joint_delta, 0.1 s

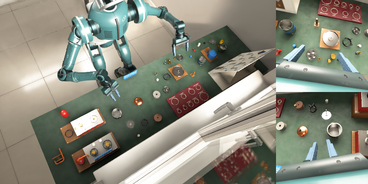R joints 37 44 -32 120 -134 88 28, 500 -206 119, 54 17 -82, 31 -95 0, 30. L joints -16 56 31 124 -119 83 9, 407 429 124, 57 -5 -82, -8 -100 0, 110. Torso joints 316. Base. Camera 915 -411 1299, -29 28 -92, 52 85 9

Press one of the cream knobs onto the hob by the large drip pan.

R532438449501487511489500 B500500500
